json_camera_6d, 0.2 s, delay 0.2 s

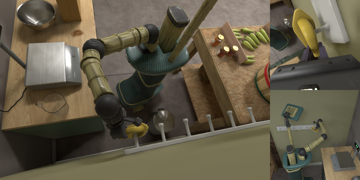R -44 186 640, 20 60 77, -1 79 -61, 26. Camera 1004, 15 -37 -92
{"arm": {"position": [-0.044, 0.186, 0.640], "rotation": [0.980, -0.117, -0.159, -0.005, 0.790, -0.613], "gripper": 0.026}}

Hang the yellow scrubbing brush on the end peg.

{"arm": {"position": [-0.041, 0.212, 0.637], "rotation": [0.980, -0.118, -0.158, -0.003, 0.790, -0.614], "gripper": 0.019}}
